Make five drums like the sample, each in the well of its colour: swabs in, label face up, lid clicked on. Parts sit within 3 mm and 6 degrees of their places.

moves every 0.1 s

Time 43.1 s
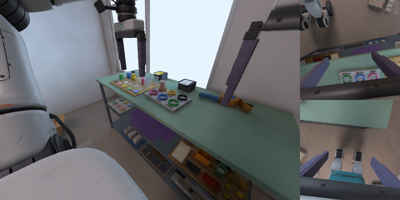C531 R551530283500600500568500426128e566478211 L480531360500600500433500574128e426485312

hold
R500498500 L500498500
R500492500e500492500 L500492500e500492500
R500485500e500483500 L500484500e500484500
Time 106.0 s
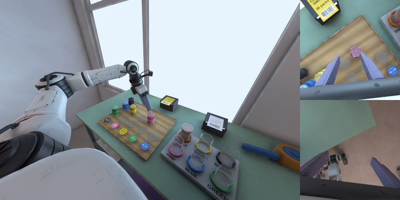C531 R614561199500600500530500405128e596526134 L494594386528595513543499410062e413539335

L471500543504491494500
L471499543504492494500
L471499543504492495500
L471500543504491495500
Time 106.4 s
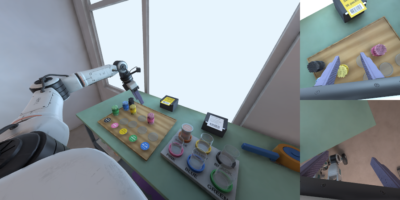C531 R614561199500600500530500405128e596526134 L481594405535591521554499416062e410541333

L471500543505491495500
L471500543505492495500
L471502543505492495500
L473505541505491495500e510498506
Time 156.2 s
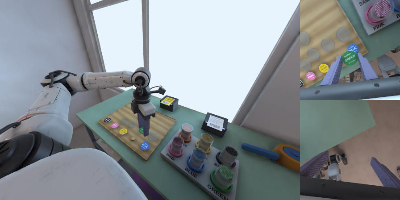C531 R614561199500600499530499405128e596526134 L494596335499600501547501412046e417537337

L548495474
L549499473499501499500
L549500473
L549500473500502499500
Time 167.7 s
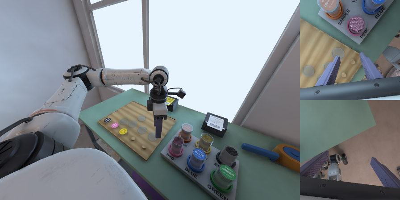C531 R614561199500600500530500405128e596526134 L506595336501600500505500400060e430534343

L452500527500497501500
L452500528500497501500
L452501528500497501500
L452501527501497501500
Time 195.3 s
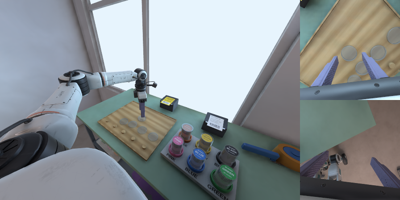C531 R614561199500600500530500405128e596526134 L486611388500600500521499402072e427538342

L499517500
L500505500
hold
hold
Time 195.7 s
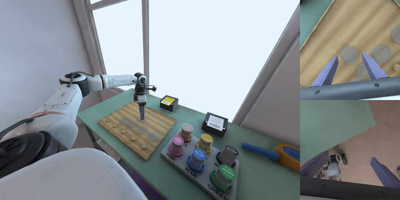C531 R614561199500600500530499405128e596526134 L485615388500600500520500402072e427540342

hold
hold
L500508500
L500516501500499500500
L500519501
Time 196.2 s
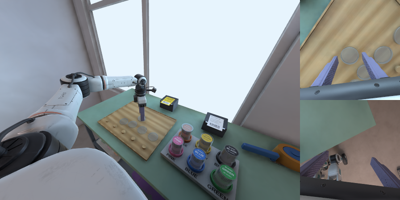C531 R614561199500600499530499405128e596526134 L485619389500600500520500402072e427540342

L500516500
L500510499
hold
L500500500
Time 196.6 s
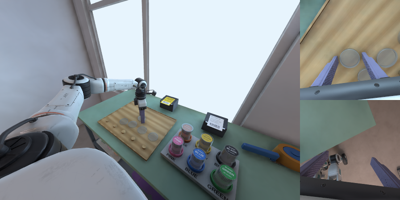C531 R614561199500600499530499405128e596526134 L486623389500600500520500402072e428542342

hold
hold
hold
L500500500500500500484
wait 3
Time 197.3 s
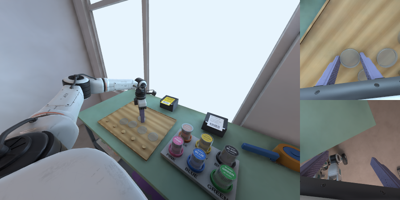C531 R614561199500600499530499405128e596526134 L485623389500600500520500402059e428542342

hold
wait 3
L501487500499500500500
L502471499
L506459496
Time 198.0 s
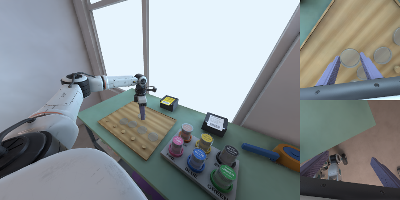C531 R614561199500600499530499405128e596526134 L486615388500600500520500402059e428540342

L512454492
L521456485
L529463479
L537474474e520486505
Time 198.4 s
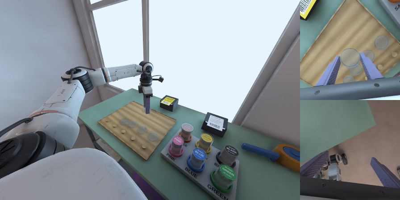C531 R614561199500600499530499405128e596526134 L496597381500600500521500402059e431536343

L541483471
L543491470
L543497469
L544500469
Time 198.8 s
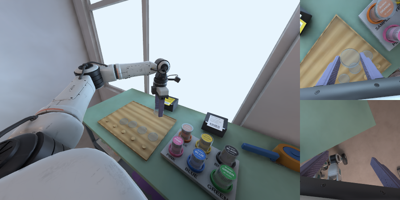C531 R614561199500600499530499405128e596526134 L515594367500600500520500402059e442532345

L544500469
L544500469
L544500469e536493499
L544500469
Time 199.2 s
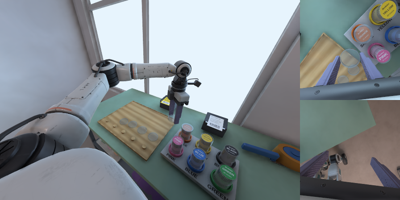C531 R614561199500600499530499405128e596526134 L534594354500600499521500402059e458529346

L544499469
L544500469
L544500469
L543500469
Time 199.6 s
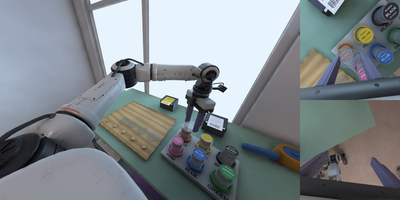C531 R614561199500600499530499405128e596526134 L553594340499600499521499402059e476528342

L542500470
L535500475
L526499481
L514499490
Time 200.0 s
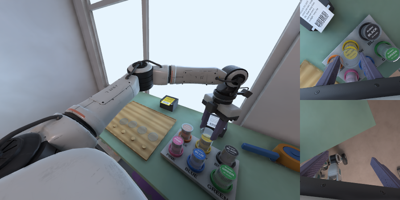C531 R614561199500600499530499405128e596526134 L567593330500600499520499402059e492528336

L505500497
hold
hold
hold
hold
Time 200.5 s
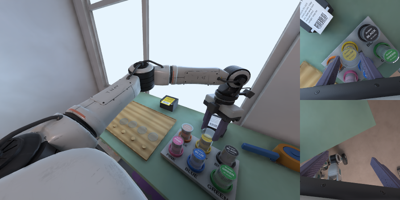C531 R614561199500600499530499405128e596526134 L568594330500600499520499402059e493528335

L500508501
L500515501501500500500
L500515501
L500511500
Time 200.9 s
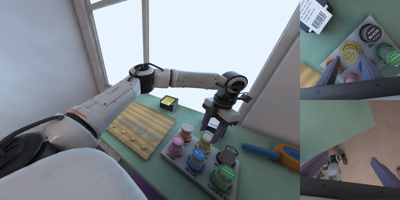C531 R614561199500600499530499405128e596526134 L568599330500600500521500402059e493530336

L500510500
L500510500500500500510
L500506500500500500509
L500502500
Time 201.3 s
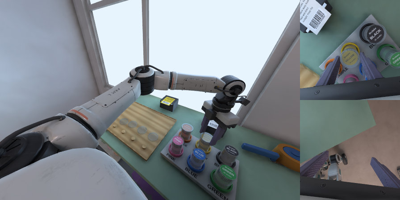C531 R614561199500600500530499405128e596526134 L568602330500600500520500402059e493532336

hold
hold
hold
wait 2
L500492499
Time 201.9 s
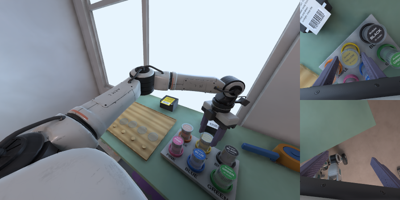C531 R614561199500600499530499405128e596526134 L568602330500600500520500402068e493532336

L500486498500500500473
L500489499
hold
L500500500
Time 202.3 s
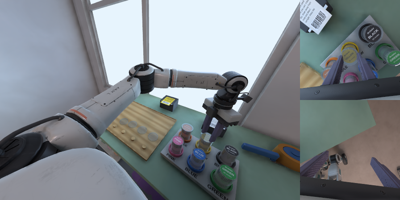C531 R614561199500600499530499405128e596526134 L568598330500600500520500402041e493530336

hold
L500504500
L500508500
L500510500e500501500
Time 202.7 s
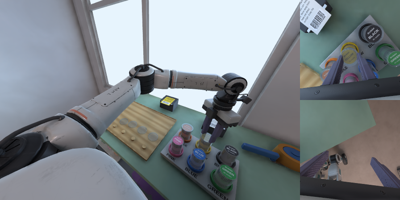C531 R614561199500600500530499405128e596526134 L568599329500600500520500402041e493531336

L499511500
L499514500
L499515501
L499516501
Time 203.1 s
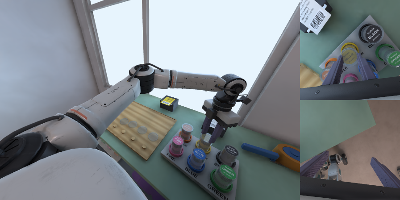C531 R614561199500600500530500405128e596526134 L568600330501600501520500402041e493530336

hold
hold
L499506500
L497496500499500501531
L490489503
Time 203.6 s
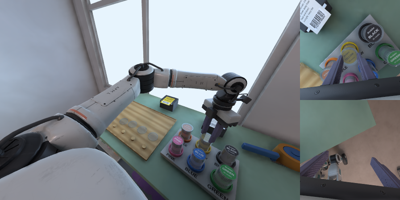C531 R614561199500600499530499405128e595526134 L567598329500600500520500402041e492530336

L481485508
L468489514
L457495520
L451498523500500500500
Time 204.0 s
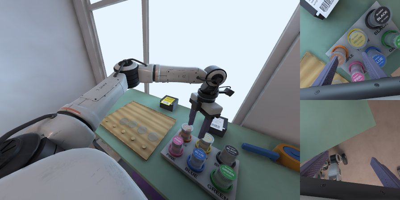C531 R614561199500600500530500405128e596526134 L552595336501600500521500402072e479528341

L450499523
L451500522
L451500522
L450500523e454503502
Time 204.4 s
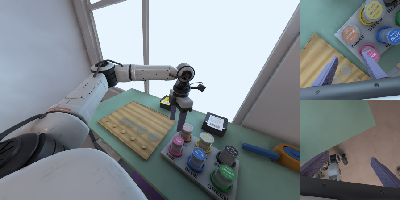C531 R614561199500600500530500405128e596526134 L530595346501600500520500402072e457530346

L451500523e452501498
L451501522
L451500522
L450500523
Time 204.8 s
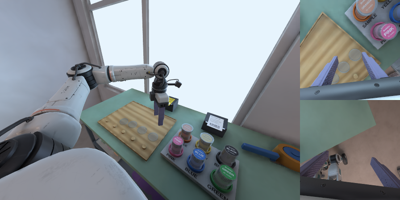C531 R614561199500600500530500405128e596526134 L508595356501600500520500402072e436532344

L451501523
L451502522
L451504522
L452509522
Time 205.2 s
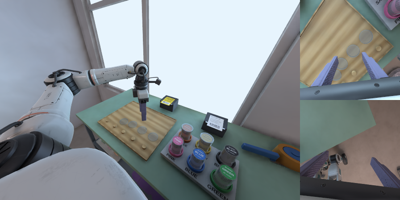C531 R614561199500600500530500405128e596526134 L487596366501600500520500402072e419537338

L455517521
L462528518
L470537514
L482537508
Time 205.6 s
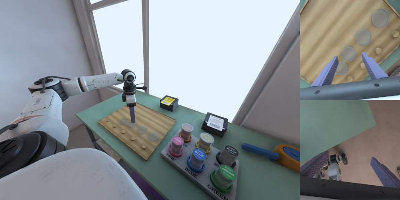C531 R614561199500600500530500405128e596526134 L471609374500600499521499402072e409542332

L492530503
L499517501
hold
L500500500500501500500
